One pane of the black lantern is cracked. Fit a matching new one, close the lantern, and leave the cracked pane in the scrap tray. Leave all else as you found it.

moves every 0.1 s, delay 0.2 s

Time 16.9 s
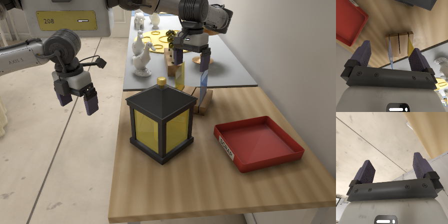C534 R435601405503600501588498452094e354571410 L519588450501600491423506563094e551567524

hold
R500498500 L500498500
R500494500e500494500 L500493500e500494500
R500487500e500487500 L500487500e500486500
R500481500e500481500 L500482500e500481500
R500477500e500479500 L500477500e500479499
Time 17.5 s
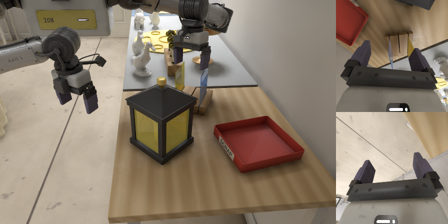C534 R435598405503600501588498452094e354568410 L519584450501600491423506563094e551564524

R500474500e501476499 L500474500e501477498
R500478500e500479500 L500478500e500479499
R500480500e500480500 L500480500e500480500
R500480500e500480500 L500480500e500479500
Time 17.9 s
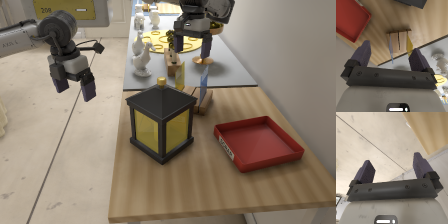C534 R435587405503600501588498452094e354559410 L519574450501600491423506563094e552555524

R500481500e500480500 L500481500e500480500
R501481500e500480500 L500481500e500481500
R500480500e500480500 L500480500e500481500
R500480500e500480500 L500480500e500480500
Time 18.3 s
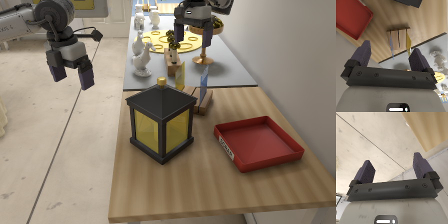C534 R435580405503600501588498452094e354552410 L519567450501600491423506563094e552548524

R500481500e500481500 L500481500e500480500
R500481500e500481500 L500482500e500481500
R500481500e500481500 L500481500e500481500
R500481500e500481500 L500481500e500481500
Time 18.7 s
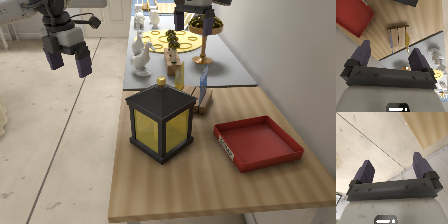C534 R435570405503600501588498452094e354541410 L519557450501600491423506563094e552537524

R500482500e500482500 L500482500e500482500
R500485500e500483501 L500485500e499483501
R500489500e499486501 L500489500e499485502
Re499492501 L500495500e499492502
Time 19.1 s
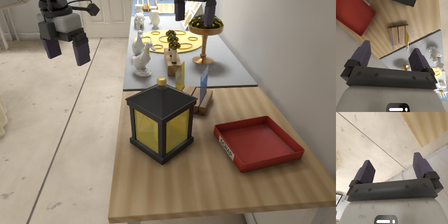C534 R435563405503600501588498452094e354535410 L519550450501600491423506563094e552531524

hold
hold
R500499500
hold
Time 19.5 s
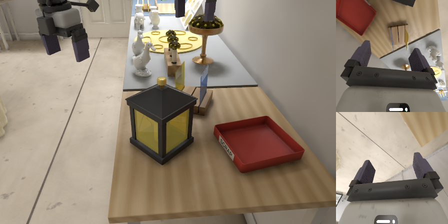C534 R435561405503600501588498452094e354531410 L519548450501600491423506563094e551527524

B499500501
B492500510
B479500526
B467500542
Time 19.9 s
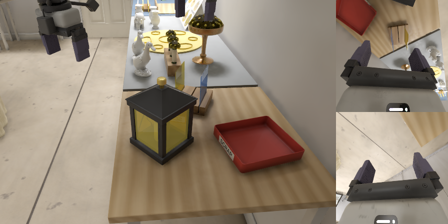C534 R436561406503600501588497453094e355531411 L519548452501600491422506562094e551527527

B461501548
B466502542
B479502527
hold
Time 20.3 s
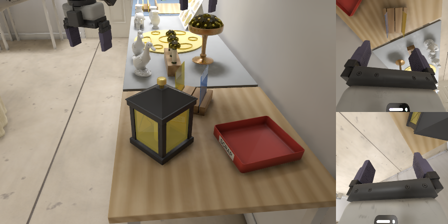C534 R447561425503600502593498464094e364531417 L524548480502600491415506553094e548527553

hold
hold
hold
hold
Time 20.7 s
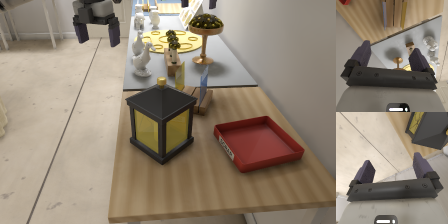C534 R450561429503600501594498467094e369531421 L525548486502600491414506550094e546527565

hold
hold
R500500500
hold
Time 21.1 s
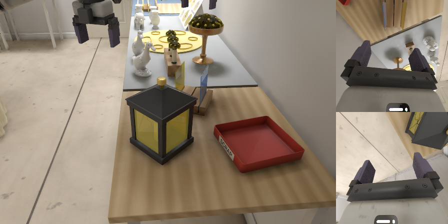C534 R450561429503600501594498467094e369531421 L525548486502600491414506550094e546527565

hold
R504501498498496498460 L499502497500496501460
R509503497496490496460 L498505494499492502460e503491498
R517505494493482494460 L497509489498485504460e506483499
R524507492491475492500 L496513485498478506500
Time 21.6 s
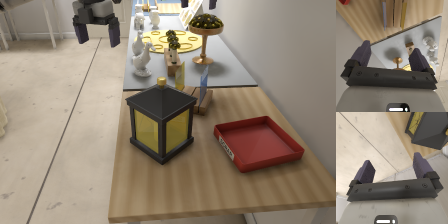C534 R450561429504600501595496469094e369531421 L525548486502600491412506548094e546527564

R528508491488471491500 L495515482498474507500
R529507491486471490463 L493515480497472507460e505494489
R530507491484470491500 L492516479497471508460e505492486
R529508491483471492500 L492516479498471508460e507485485
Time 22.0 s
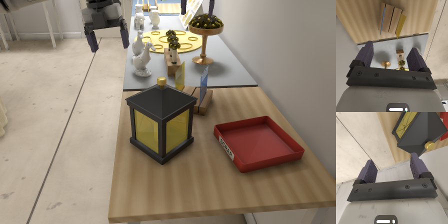C534 R461565425519598489598482510073e373530422 L523554478496599488401498514073e549520560

R527507492484474494500 L492515481499473508463
R525506494484476495500 L493513483499476508500e504494486
R526506494482476496500 L492513483500476508500e498525488
R527507494480476496500 L489515481500474509500e492546487
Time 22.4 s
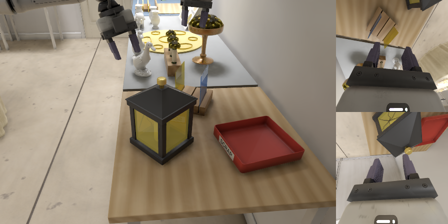C534 R472567422534592479585480549049e376529422 L520561471492598483403488477054e552514555

R525506495481478497500 L489514482500476509500
R519504496485484498500 L492511487500481507500
R512502498491490498500 L496506492500489504500
L498502497500496501500
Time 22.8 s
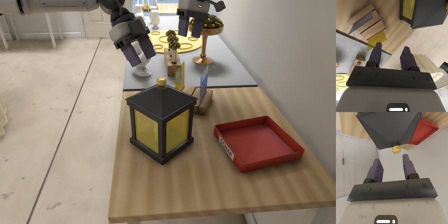C534 R484570420548582469561494579049e381527423 L516567463486597479421476444042e550528550

hold
R500500500500500500500
L501500500
hold
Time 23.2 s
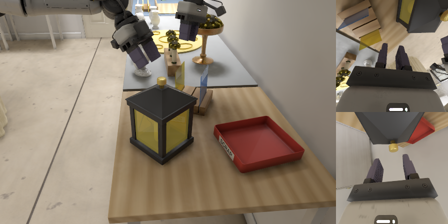C534 R487571419552579467553500585049e382527424 L515568461485596478428474436023e548532548

R501501500
R504504499
R508509497
R512515495e513504507
R515518493e515504509
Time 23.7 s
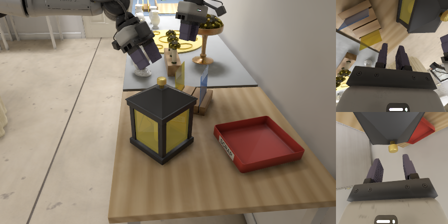C534 R489573419552579467553500585049e384528425 L515568461485596478428474436023e548532548

R515519492
R514518493
R512517494
R509513495
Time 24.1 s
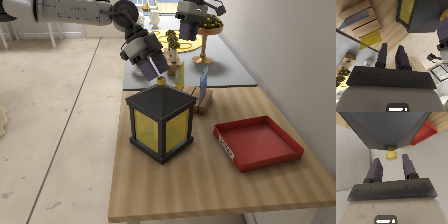C534 R494580416552579467553500585049e389530428 L515568461485596478428474436023e548532548

R505508496
R503505498
hold
hold
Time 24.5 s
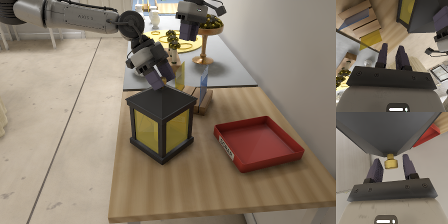C534 R498586414552579467553500585049e394533432 L515568461485596478428474436023e548532548

R500499499500500500460
R500499499500500500460
R500500500500500500460
hold
R499500500500500500460
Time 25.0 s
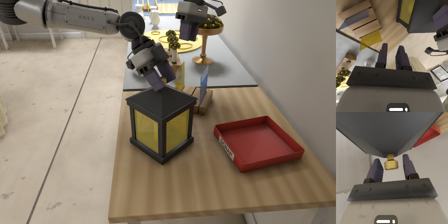C534 R498586414552579467553500585049e394533432 L515568461485596478428474436023e548532548

R500500500500500500463
hold
R500500500
hold
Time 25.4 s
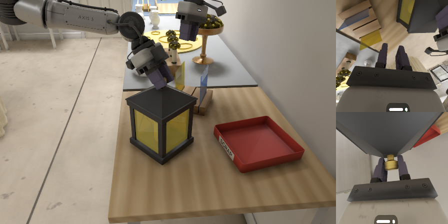C534 R498586414552579467553500585027e394533432 L515568461485596478428474436023e548532548

hold
R500496500 L498503497501495502500
R500491500 L495506493501490504500
R500481499 L491510488501482507500
R500471499 L488513483502475510500
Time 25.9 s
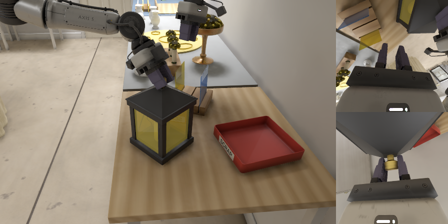C534 R498585414552579467553500585027e394533432 L515569460484596478430473434023e548533548

R499462499e496478489 L486515480503471512500
R495459496500501500500e494477488 L484516479503470513500
R485470486500503500500e486484487 L484517480503470513500
R475485476500504500500e477492486 L483517481504470513500
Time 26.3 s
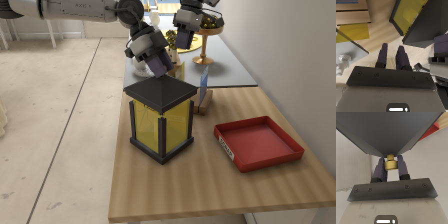C534 R498574414552579467553500585027e393527429 L510574454479594474461468414023e543545543

R466497469500505500500e469497485 L481517481505470514500
R461503465500506500500e465500486 L481516480505470515500
R458506465500506500500e463501487 L481516481506470515500
R457506467500506500500e462502489 L480516482507471515500
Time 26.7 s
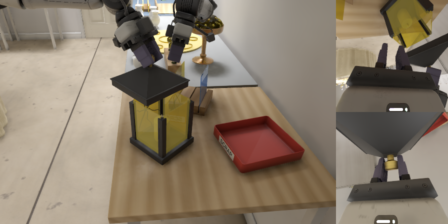C534 R488566404550579464558500581027e383522423 L503582445473591469510471405023e533559537

R455506469500507500500e462502491 L480517482507472515500
R454506470500507500500e462502493 L481516483506473515500
R454506472500506500500e460502495 L485512488505480512500
R453506474500506500500e461501496 L490507493504487507500
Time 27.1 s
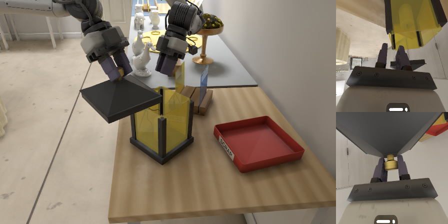C534 R466569388546579459567500574027e362523417 L493590436466587463560490421023e518573530

R453506476500507500500e461500498 L496503496502493503500
R454505479500506500500e464501500
R463504484500505500500e471501501
R476503489500503500500e482500501
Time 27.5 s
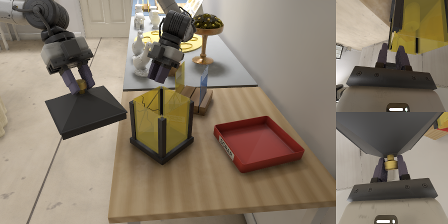C534 R448571378542579455573500569027e350524416 L489593433464585461573500432023e514576529

R489501495500502500500e493500500
hold
R500499500
hold
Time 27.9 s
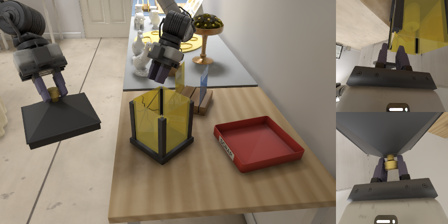C534 R436573373540579453576500565027e340524416 L489593433464585461573500432023e514576529

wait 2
L498504498
L496509495
L492516492
L490521490
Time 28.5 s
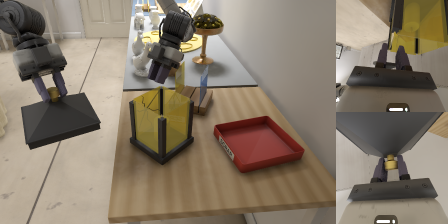C534 R437573373540579453577500564027e340524416 L489593433464585461573500432023e514577529

L490522490
L491520491
L494514493
L496509495
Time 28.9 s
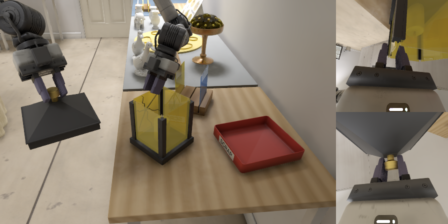C534 R436573373540579453577500564027e340524416 L485602429464585461573500432023e509579526

hold
hold
L500500500499500500477
hold
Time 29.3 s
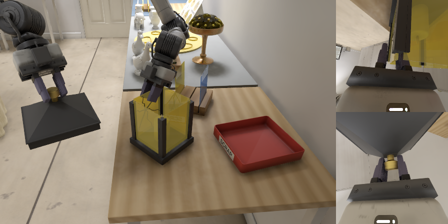C534 R436573373540579453576500564027e340524416 L483606426464585461573500432023e507580525

hold
hold
hold
hold
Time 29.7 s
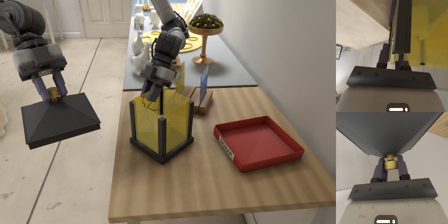C534 R436573373540579453576500564027e340524416 L483606426464585461573500432015e507580525

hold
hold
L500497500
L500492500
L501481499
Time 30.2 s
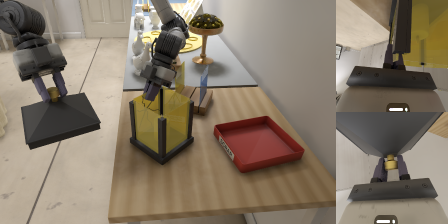C534 R436573373540579453577500564027e340524416 L483606427464585461573500432002e507580525

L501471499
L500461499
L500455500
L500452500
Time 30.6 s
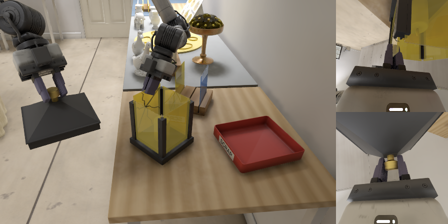C534 R436573373540579453576500564027e340524416 L483599427464585461573499432003e509579524

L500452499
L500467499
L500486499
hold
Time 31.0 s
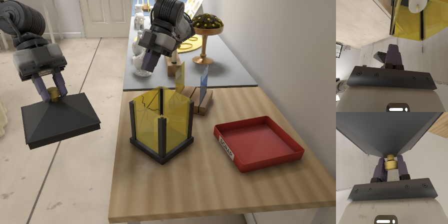C534 R436573373540579453577500564027e340524416 L483578427464585461573499432000e513575517

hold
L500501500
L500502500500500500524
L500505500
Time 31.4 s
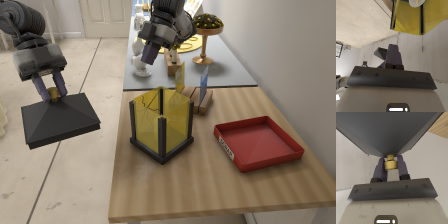C534 R436573373540579453577500564027e340524416 L483575426464585461573499432000e514574515

L500512500
L500521500
L500527500
L499530500
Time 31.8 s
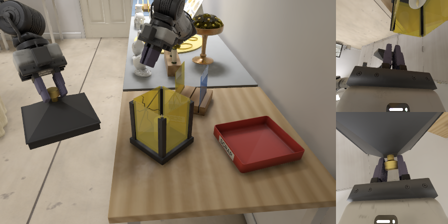C534 R437573372540579453576500564027e340524416 L483578426464585461573500432015e512576518

L499531500
L500530500
L500527501
L500523500
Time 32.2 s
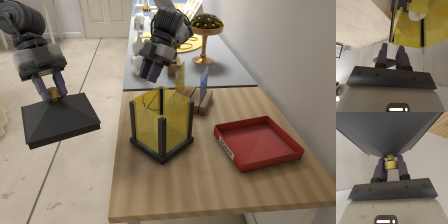C534 R436573373540579453576500564027e340524416 L483590427464585461573500432024e510578521

L500521500
L500519500
L500516500
L500511500500501500500
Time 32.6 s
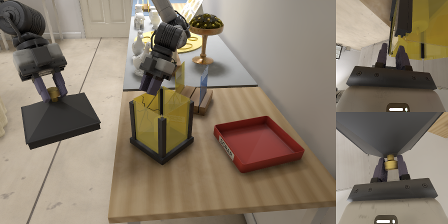C534 R436573372540579453577500564027e340524416 L483602427464585461573500432024e507580525

L500506500
hold
hold
L500500499500500500476
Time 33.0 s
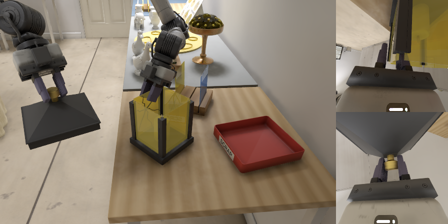C534 R436573373540579453576500564027e340524416 L483606427464585461573500431024e507580525

hold
hold
hold
hold
hold
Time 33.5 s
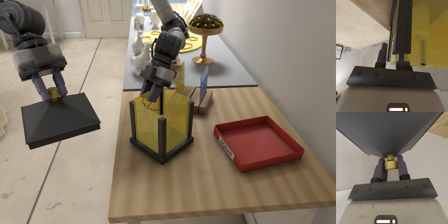C534 R436573373540579453576500564027e340524416 L483606427464585461573500431022e507580525

hold
hold
hold
hold
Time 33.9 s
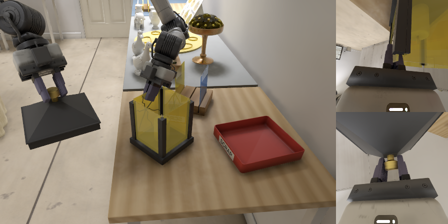C534 R436573373540579453576500564027e340524416 L483606427464585461573500432002e507580525

L500497500
L500492500
L500482500500500500500
L500471500
L500461500
L500454500
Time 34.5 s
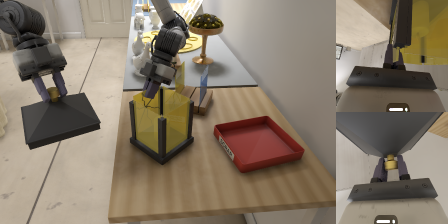C534 R436573372540579453576500564027e340524416 L483603427464585461573500432002e507580524

L500451500
L501452500
L501456500
L501461500
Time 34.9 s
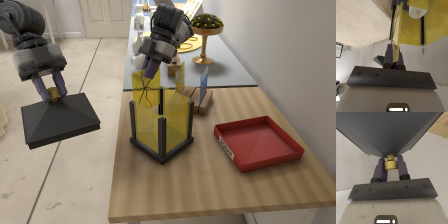C534 R436573372540579453576500564027e340524416 L483583427464585461573500432002e512576519

L500471500
L500482499
L499492499
hold
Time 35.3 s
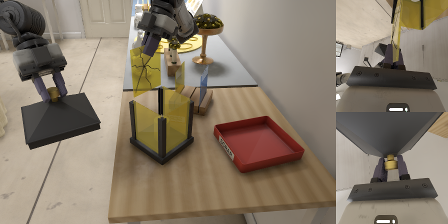C534 R437573373540579453576500564027e340524416 L483567427464585461573500432002e515572512

L500500500
hold
L502500500
L508498499498500499500
L516497497496501497500
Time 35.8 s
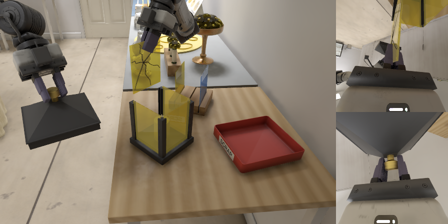C534 R436573373540579453576500564027e340524416 L483565427464585461573500432002e515572511

L530496495493502494500
L543496494490503492500
L551498493489503490500
L553502493488503490500
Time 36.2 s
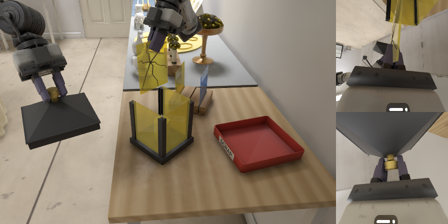C534 R436573372540579453577500564027e340524416 L493564425468583455571490430002e521568515

L552508493488503490500
L551514493488503490500
L549519493489503490500
L547522494489503490500
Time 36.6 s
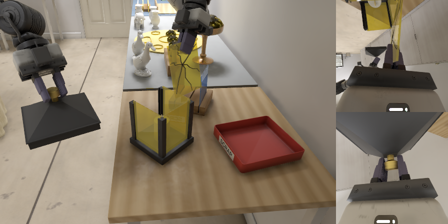C534 R436573373540579453576500564027e340524416 L513565423477579444565470430002e526565522

L545526494489502491500
L543530494490502492500
L541532494491502492500
L540534494491502492500
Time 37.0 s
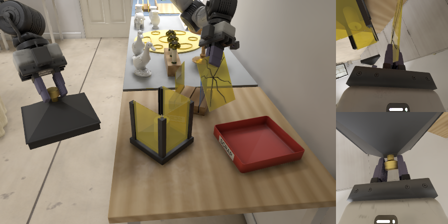C534 R436573373540579453576500564027e340524416 L534575420485572432556450434002e528565529

L538536495491502492500
L536538495491502493500
L534538495492502493500
L532538495493502494500
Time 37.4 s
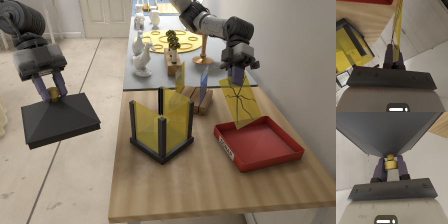C534 R436573373540579453577500564027e340524416 L552589418490563423547435440002e526567529

L527534496494502495500
L521528496495501495500
L514519497496500497500
L508511498497500499500
